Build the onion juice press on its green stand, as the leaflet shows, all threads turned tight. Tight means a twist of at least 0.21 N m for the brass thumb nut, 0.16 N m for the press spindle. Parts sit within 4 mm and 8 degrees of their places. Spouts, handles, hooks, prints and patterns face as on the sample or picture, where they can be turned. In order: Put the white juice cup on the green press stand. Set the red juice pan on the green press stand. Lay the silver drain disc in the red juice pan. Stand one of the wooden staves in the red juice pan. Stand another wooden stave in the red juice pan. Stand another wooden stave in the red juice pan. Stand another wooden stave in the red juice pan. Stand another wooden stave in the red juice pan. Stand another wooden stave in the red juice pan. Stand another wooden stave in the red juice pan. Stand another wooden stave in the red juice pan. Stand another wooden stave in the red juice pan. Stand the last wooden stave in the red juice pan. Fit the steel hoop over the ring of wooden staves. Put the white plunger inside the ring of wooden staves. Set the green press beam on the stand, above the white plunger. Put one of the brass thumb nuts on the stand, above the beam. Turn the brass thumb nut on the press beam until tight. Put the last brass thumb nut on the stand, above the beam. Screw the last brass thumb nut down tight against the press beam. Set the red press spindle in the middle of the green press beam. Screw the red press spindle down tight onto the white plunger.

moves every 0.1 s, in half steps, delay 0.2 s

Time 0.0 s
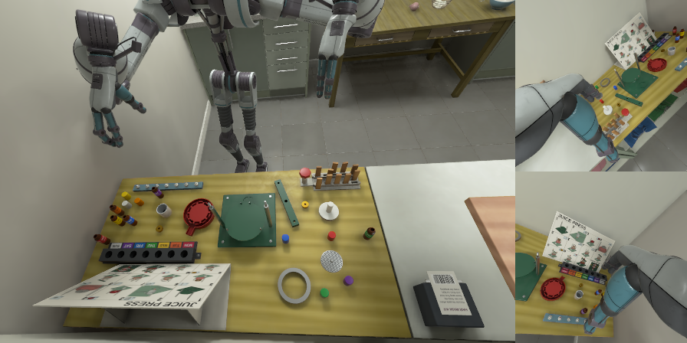C556 R381615382500600500472500404119t521486652i530630654m506630655e322635464 L537619418500600501528500596119t521513652i530370654m506370654e591629524

hold
B500501501
B502504503
B504509505
B506514508
B507519510
B509523513
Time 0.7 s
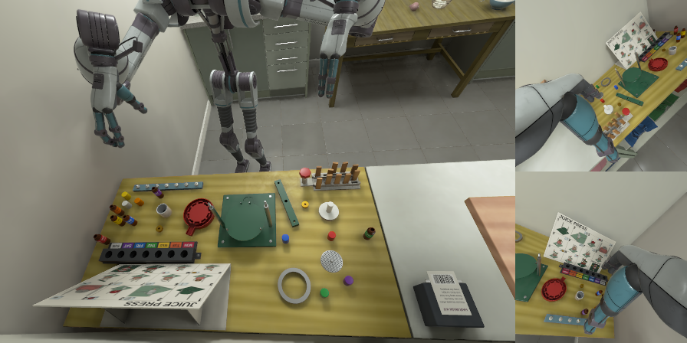C556 R384615380500600500473500404119t521486652i530630654m506630655e326635460 L539619418500600500527500596119t521513652i530370654m506370654e594629524

B510526515
B511529517
B512532518
B513535520
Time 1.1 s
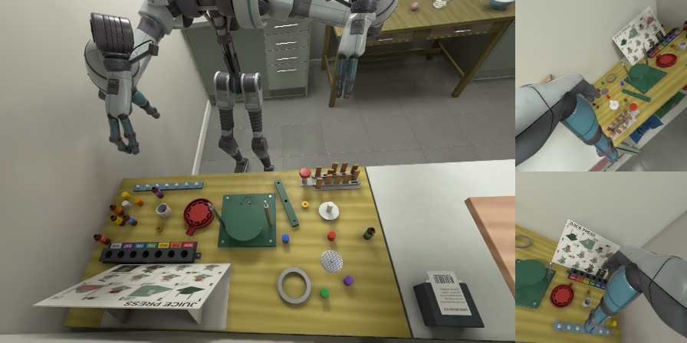C556 R401615372500600500477500403119t521486652i530630654m506630655e340635449 L554619416500600500523500597119t521513652i530370654m506370654e604629524

B514537521
B515538521
B515538522
B514538522
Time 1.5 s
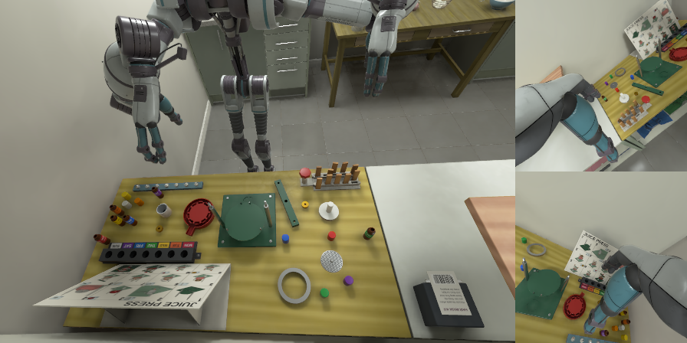C556 R424615361500600500483500401119t521486652i530630654m506630655e360635434 L575619415500600500517500599119t521513652i530370654m506370654e619629525

B514538522
B514537521
B514535520
B513533519
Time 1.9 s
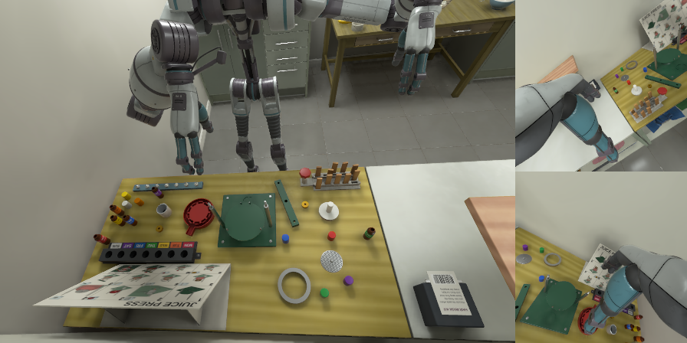C556 R454615350500600500490500400119t521486652i530630654m506630655e381635420 L600619414500600500510500600119t521513652i530370654m506370654e634629528

B512531518
B510527516
B509524513
B508520511
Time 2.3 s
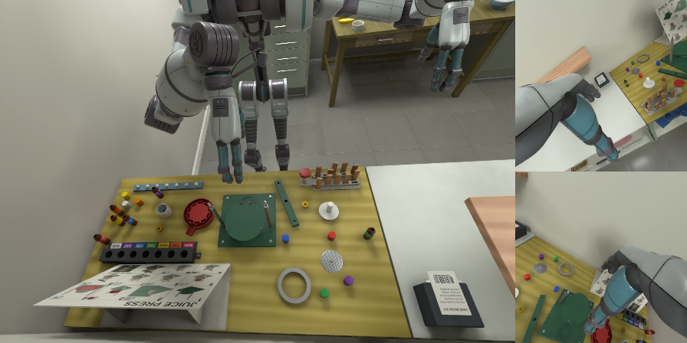C556 R474615343500600500495500400119t521486652i530630654m506630655e400635409 L617619415499600501505499600119t521513652i530370654m506370654e647629530

B506516509
B504511507
B503506504
hold
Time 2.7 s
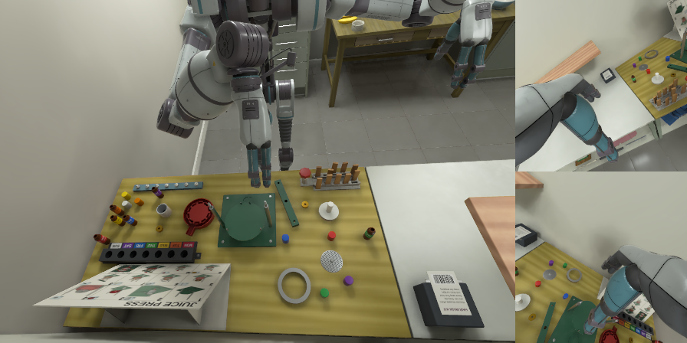C556 R489615340500600500498500400119t521486652i530630654m506630655e410635404 L629619416499600501502499600119t521513652i530370654m506370654e653629532

hold
hold
hold
hold
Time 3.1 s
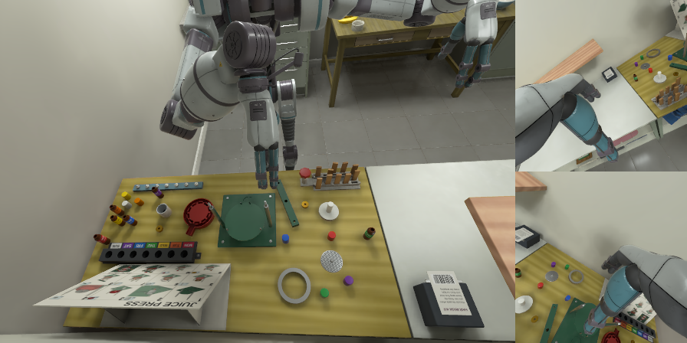C556 R489615340500600500498500400119t521486652i530630654m506630655e411635403 L629619416500600500501500600119t521513652i530370654m506370654e654629532

hold
Li499500500m500503500
Li497500500m500524497
Li494500500m501558479
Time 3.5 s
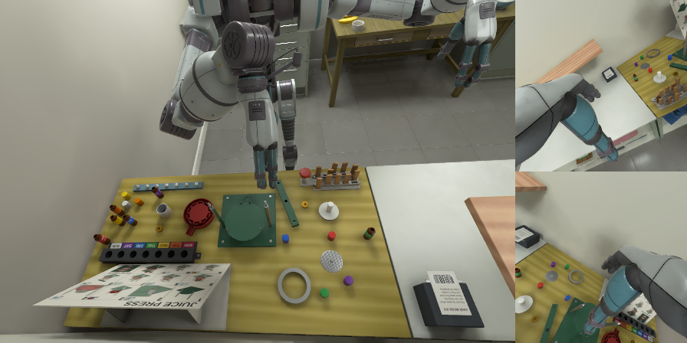C556 R489615340500600500498500400119t521486652i530630654m506630655e411635403 L630619416500600500501500600119t521513652i530370654m506370654e654629532

Li493500499m502566450
Lm502544446
Lm502516464
hold
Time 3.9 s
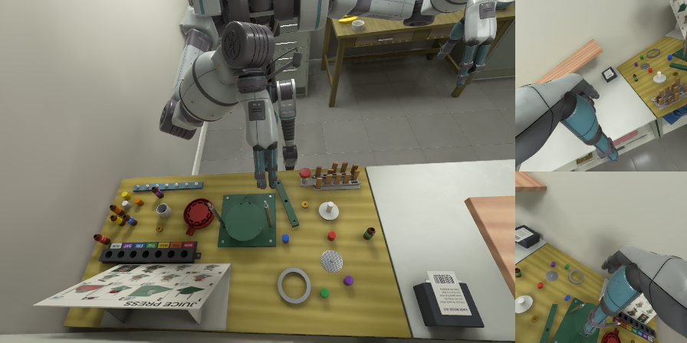C556 R489615340500600500498500400119t521486652i530630654m506630655e411635403 L629619416500600500501500600088t521514652i523373654m507439617e654629532

Lm500501496
Rt500501500i500499500m500499500 Li500501500
R487508500500502500500t500504501i500496501m500496500e480496502 Lt500496501i500505500m500500499
R472518504500508500500t500507501i500493501m500493500e453490509 Lt500493501i500507500
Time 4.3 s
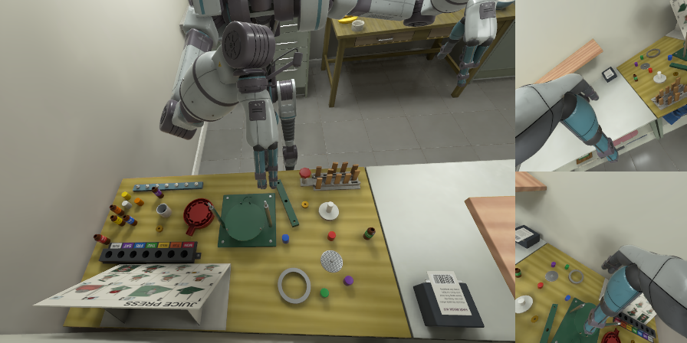C556 R489615340500600500498500400119t521487652i530629654m506630655e411635403 L629619416500600500501500600082t521514652i522376655m508446594e654629532

R448532507500514500500t500509501i500491501m500490500e419484517 Lt500490501i499506499
R426544509500518500500t500510500i500490500m500489500e392474526 Lt500490500i500506498
R409558510501520498500t500510500i500491500m500489500e372462536 Lt500490500i500507499
R402562512501524498500t500510500i500491500m500490500e365448545 Lt500490500i500508500
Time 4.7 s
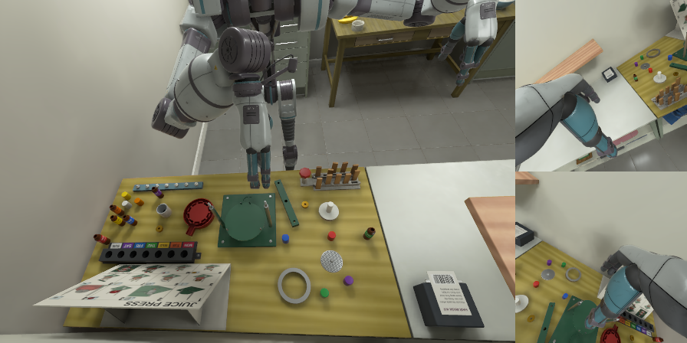C556 R482620340499600499491499400104t522496653i530620655m506621654e395631406 L630619416499600500501500600068t522504653i521386655m508446593e654629532

R400560513501524498500t500510500i500490500m500490500e378450551 Lt500490500i500510496
R400564513502524499500t500511500i500490500m500490500e404484554 Lt500491498i501510490
R402564514502524501500t500505500i500499500m500499500e426516557 Lt501490492i502509485
R402564512500524500500t500499500i500501500m500499500e436526558 Lt502489484i502508485
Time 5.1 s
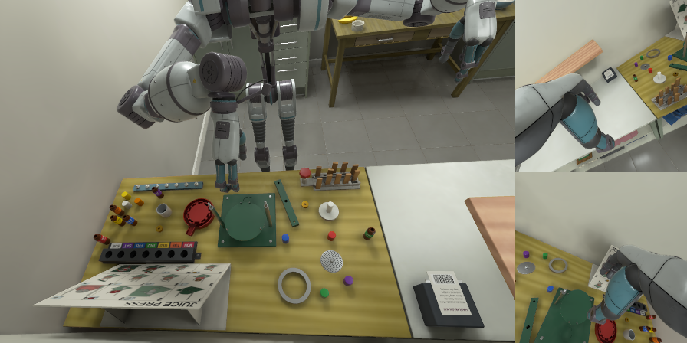C556 R461633343500600499474499403078t522508653i530607655m506607654e370624417 L629619416500600500501500600049t522492653i522398652m509446593e654629532

R400562512500526500500t499500500i500498500m500497500e438524559 Lt502490483i502509491
R400564513502526501500t500503500e442522560 Lt501493488i502509496
R402562512500524500500t500504500i500496500e447520559 Lt500493495
R402562512500524500500t501510500i500495500m500497500e448516562 Lt500492499i501505500
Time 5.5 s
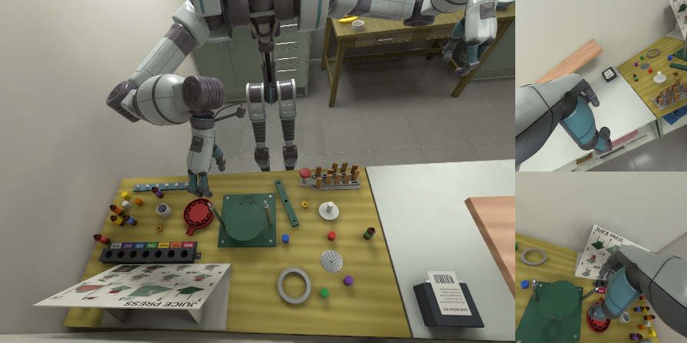C556 R437649346500600500455500411071t521512653i530603655m506603655e356629430 L629619416499600500501500600027t524476635i525412635m509446593e654629532

R404568515502524501500t500499500i500500499m500499500e452514561 Lt500491500i500504501
R402562512499524502500t500499500i500500499e455508559 Li500504501
R402564512499524502500i500501500e457508558 Lt500499500i500502500
R402566512500526500500e462508557 Lt500499500
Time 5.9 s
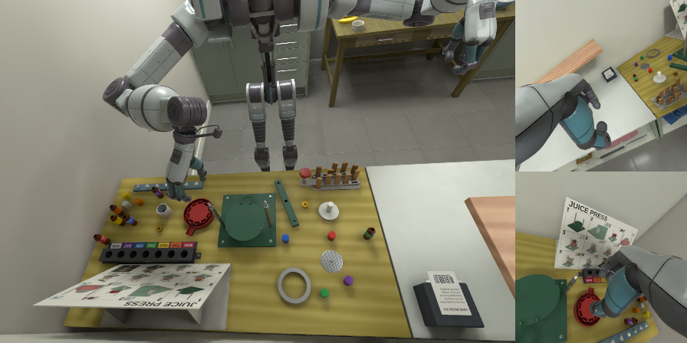C556 R416662349500600500440500420065t522515653i530601654m506601655e345632443 L629619416500600500501500600014t524467634i526418636m509446593e654629532

R400562512500526500500e464504556 Lt500498500
R402562512500524500500e467500553 Lt500500499i500502499m500500499
R404566515501524502500e472502550 Li500501500m500500499
R402562512499524502500e475500547 Lt500499500i500499500m500499500
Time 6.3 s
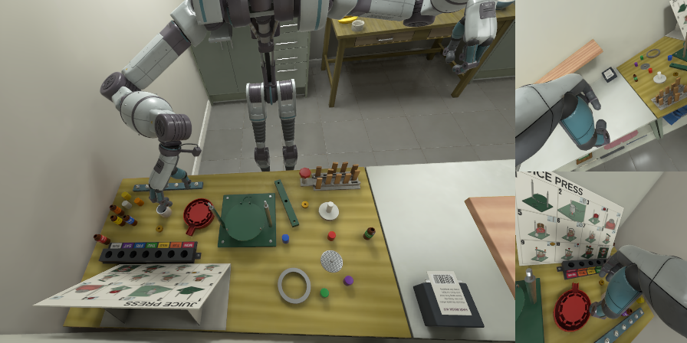C556 R397674351500600500427500431066t522515653i530601655m506601655e337633455 L629619416500600500501500600013t524465634i526419635m509446593e654629532

R405558511499524502500e476498543 Li500499500m500500501
R412562513500522500500
R433556509500516500500
R456554506500512500500
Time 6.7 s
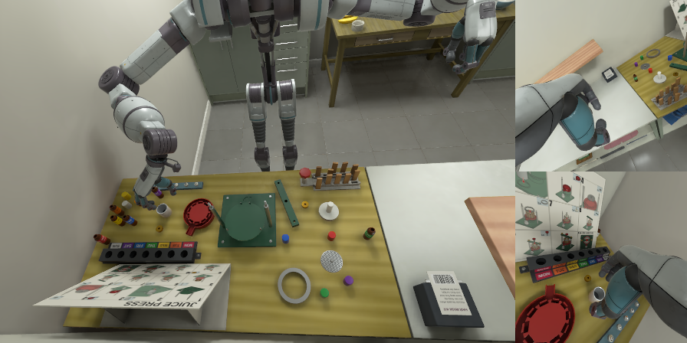C556 R376688354500600501416500445066t522515653i530601655m506601655e332633464 L629619416500600501501499600012t524465633i526419635m509446593e654629532

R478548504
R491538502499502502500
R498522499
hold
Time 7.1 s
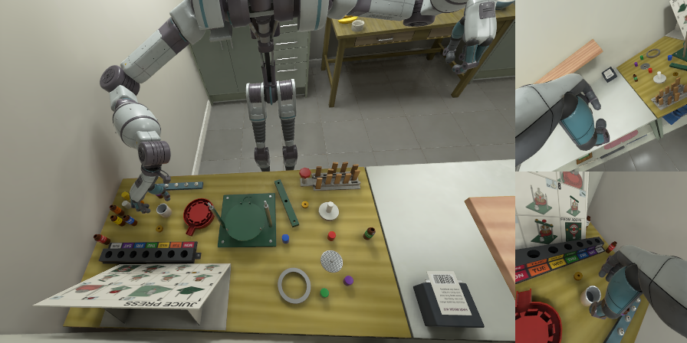C556 R368700355500600501412501452066t522515653i530601655m506601655e332635467 L629619416500600500501500600012t524465633i526419635m509446593e654629532

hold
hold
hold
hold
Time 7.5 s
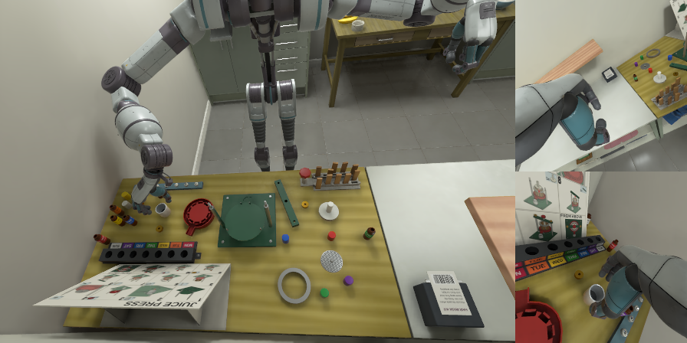C556 R368701355500600500413500452066t522515653i530601655m506601655e332636467 L629619416500600500501500600012t524465633i526419635m509446593e654629532

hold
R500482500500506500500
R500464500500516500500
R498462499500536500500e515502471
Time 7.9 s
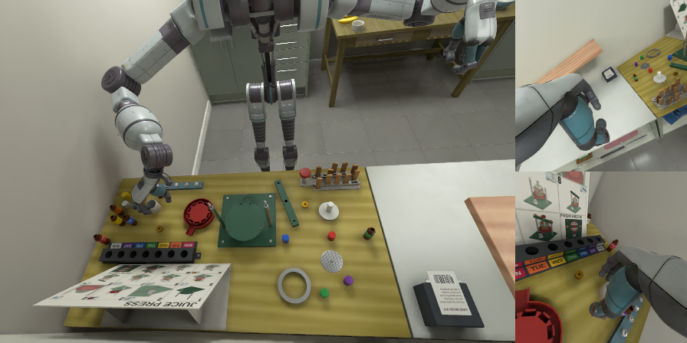C556 R368700355500600500412500453066t522515653i530601655m506601655e332636467 L629619416500600501501499600012t524465633i526419635m509446593e654629532

R498476499500554500500e528514456
R501490498500562500500
R501502498502562501500
R499516498501554502500
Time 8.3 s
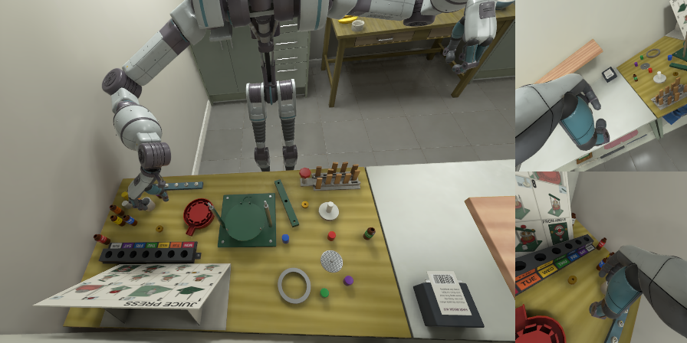C556 R368694355501600499401501486066t522515653i530601655m506601655e337638459 L629619416500600501501499600012t524465633i526419635m509446593e654629532

R499528498501544502500e528508463
R500532500501528502500e514494475
R498526499500512500500
R499522502
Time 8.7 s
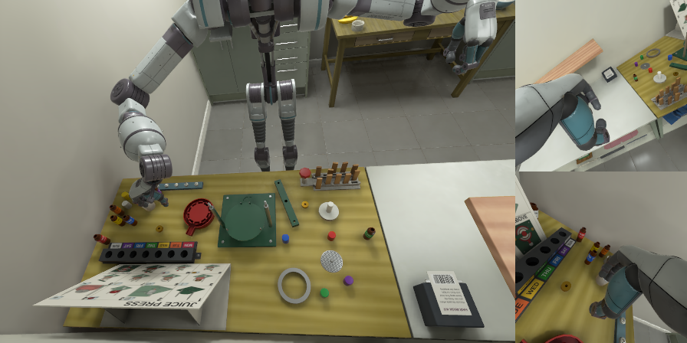C556 R367698355500600499402500518066t522515653i530601655m506601655e343641452 L629619416500600500501500600012t524465633i526419635m509446593e654629532

hold
hold
hold
hold
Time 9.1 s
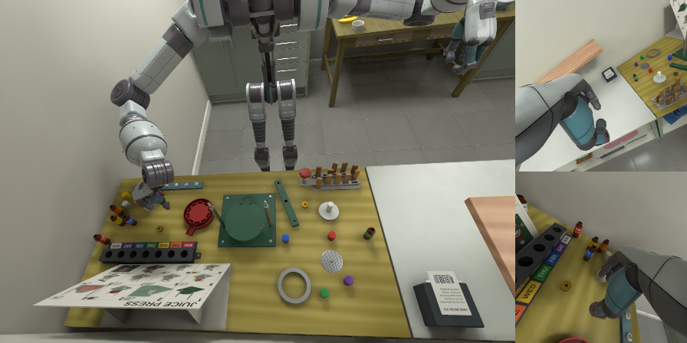C556 R367701355500600499402501519066t522515653i530601655m506601655e344642452 L629619416500600500501500600012t524465633i526419635m509446593e654629532

Re494478492
Re487458488
Re486450485
Re488450486
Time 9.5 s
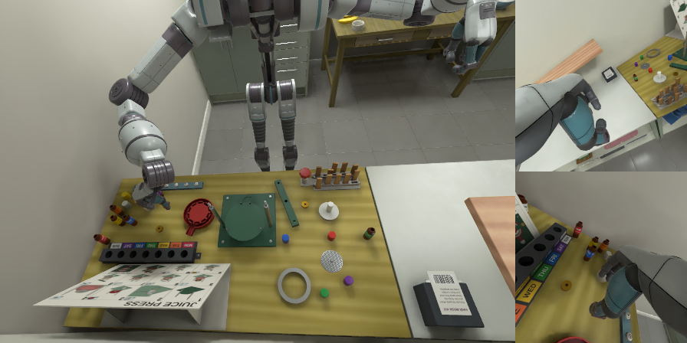C556 R367701355500600499402500519066t522515653i530601655m506601655e342638451 L629619416500600500501500600012t524465633i526419635m509446593e654629532

Re490450484
Re492450485
R499500502502500501500e494452484
Re494452484
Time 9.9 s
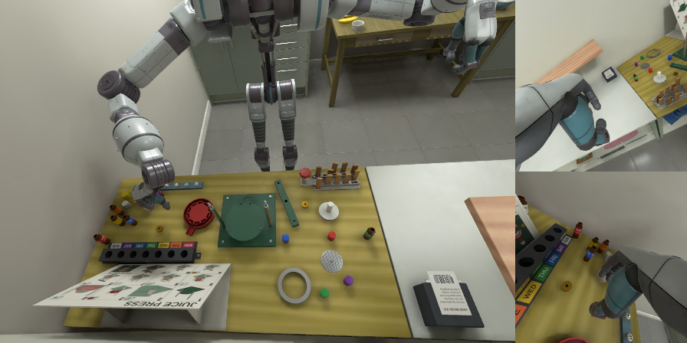C556 R367701355500600499402500519066t522515653i530601655m506601655e340627448 L629619416500600501501499600012t524465633i526419635m509446593e654629532

Re496454484
Re498454485
Re500452485
Re503452484
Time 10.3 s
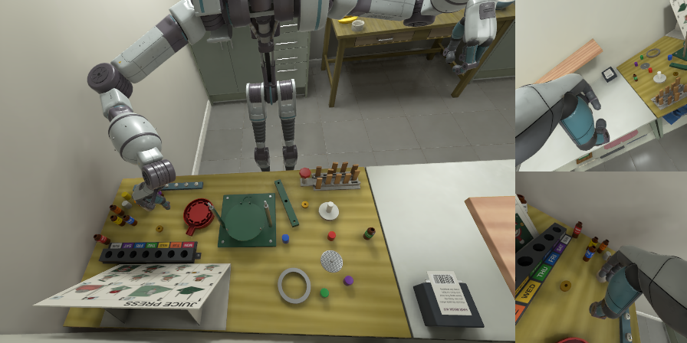C556 R367701355500600500402500519066t522515653i530601655m506601655e339617445 L629619416500600500501500600012t524465633i526419635m509446593e654629532

Re503452484
Re505452483
Re508452481
Re508450481
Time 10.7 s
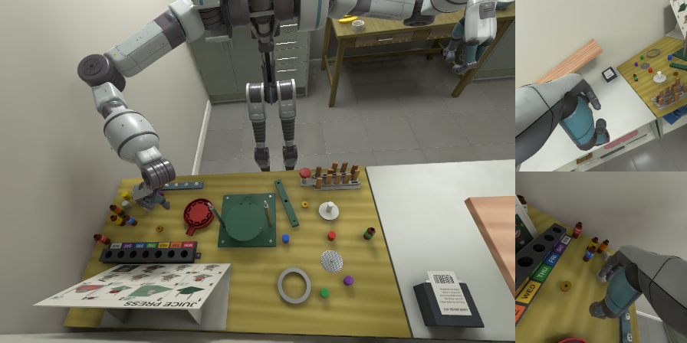C556 R367701355500600500402500519066t522515653i530601655m506601655e340607441 L629619416500600501501499600012t524465633i526419635m509446593e654629532

Re510450480
Re512452481
R498496499e516448482
Re519448479
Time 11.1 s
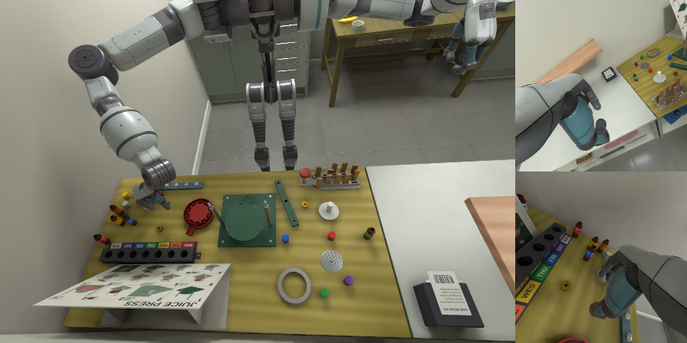C556 R368701355500600499402500519066t522515653i530601655m506601655e342597437 L629619416500600500501500600012t524465633i526419635m509446593e654629532

Re522448477
Re524450476
Re528448477
Re531448474
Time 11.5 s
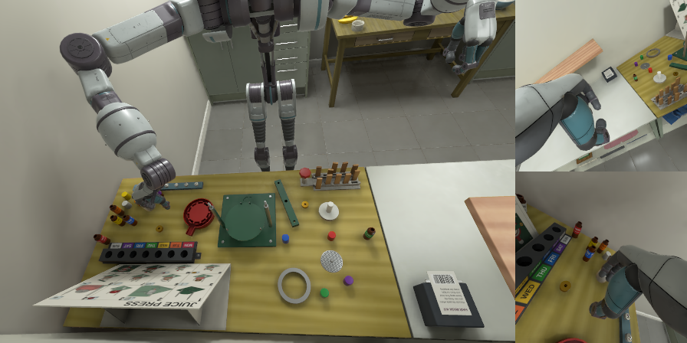C556 R367701355500600499402500519066t522515653i530601655m506601655e346586433 L629619416500600500501500600012t524465633i526419635m509446593e654629532

Re535446473
R499500502e535452473
R499494498500502500500e529460482
Re516482490
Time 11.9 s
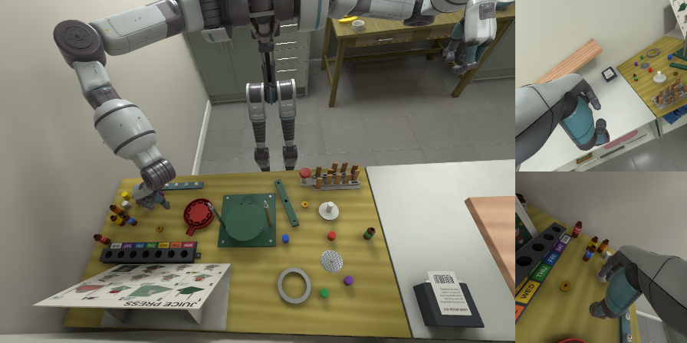C556 R367701355500600499402500519066t522515653i530601655m506601655e353574427 L629619416500600500501500600012t524465633i526419635m509446593e654629532

R500500500
hold
hold
hold
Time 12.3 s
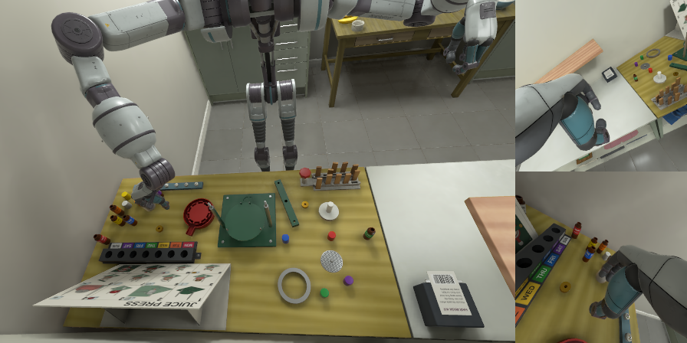C556 R367701355500600500402500520066t522515653i530601655m506601655e355572426 L629619416500600500501500600012t524465633i526419635m509446593e654629532

R498482501500492500500e482500518
R495466503500480500500e459504538
R487466509500462500500e435518564
R479478513500444500500e418538586
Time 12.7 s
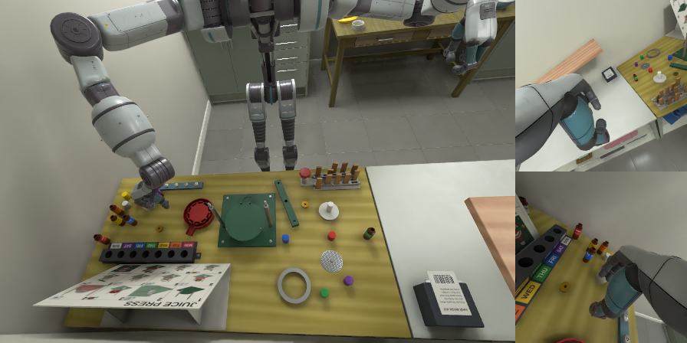C556 R367697355500600500401500513066t522515653i530601655m506601655e351572430 L630619416500600500501500600012t524465633i526419635m509446593e654629532

R476486511498430499500e407556608
R475494513499424498500e407570620
R475502513499424498500e416576627
R474500511496424499500e430570627
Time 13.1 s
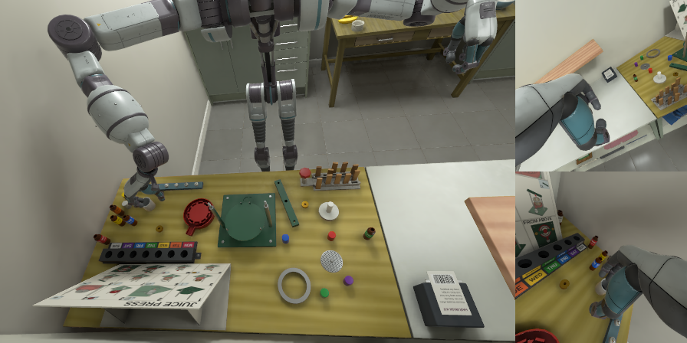C556 R363694358500600501406500466066t522515653i530601655m506601655e334583450 L629619416500600500501500600012t524465633i526419635m509446593e654629532

R471498512496424499500e446544617
R473500515498424499500e458520604
R475500513499424498500e467516595
R476498511497424497500e473516590
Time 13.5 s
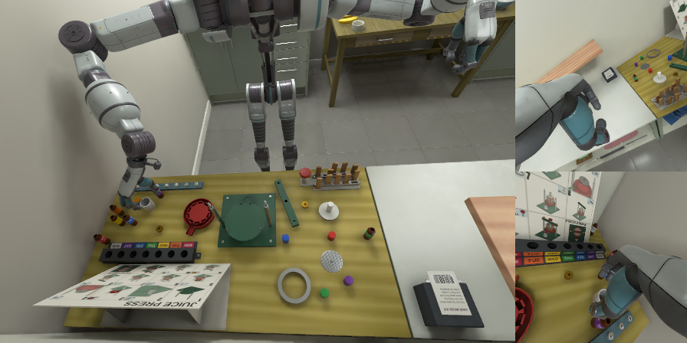C556 R357694360499600501438500421066t522515653i530601655m506601655e322593473 L629619416499600500501500600012t524465633i526419635m509446593e654629532

R476500511497430497500e480510571
R478502512499438498500e488510553
R479500506499444498500e493506536
R481504507499450498500e496498520
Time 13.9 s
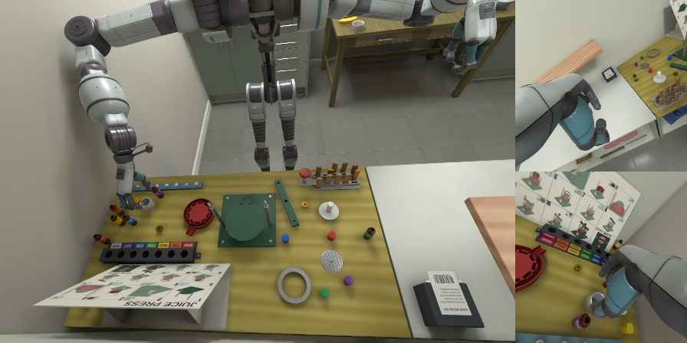C556 R352694363499600500485500401066t522515653i530601655m506601655e318595488 L629619416500600500501500600012t524465633i526419635m509446593e654629532

R483510507501454498500
R484512506501456498500
R484516506499456498500
R486526506499464498500
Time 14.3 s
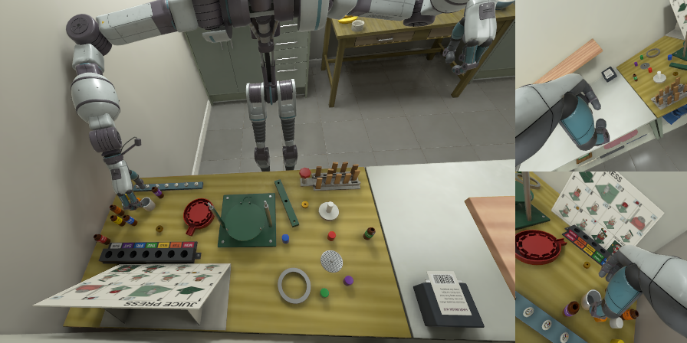C556 R348696364499600500525500403066t522515653i530601655m506601655e317595490 L629619416500600500501500600012t524465633i526419635m509446593e654629532

R491530503498478499500
R496524501500490500500
R500514500
hold
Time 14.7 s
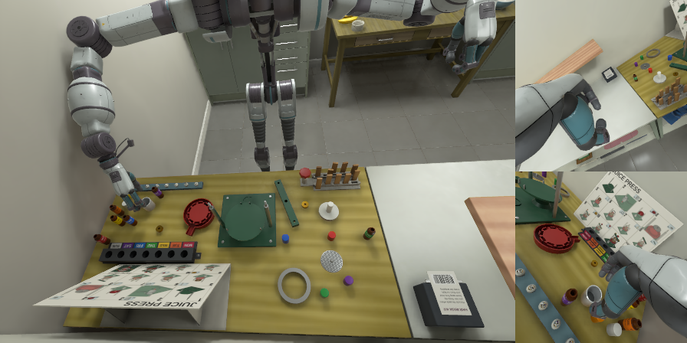C556 R346701365500600499538499408066t522515653i530601655m506601655e318596488 L629619416500600500501500600012t524465633i526419635m509446593e654629532

hold
hold
hold
R500514500500498500500
R501530498
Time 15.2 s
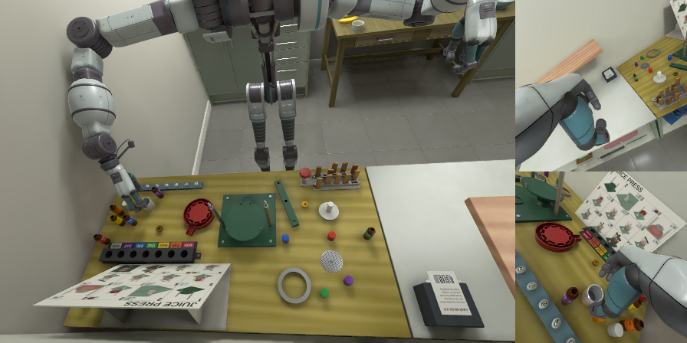C556 R347701365500600500538500408066t522515653i530601655m506601655e318596488 L629619416500600500501500600012t524465633i526419635m509446593e654629532

R501540498
R500540500
R500534500
R500528500
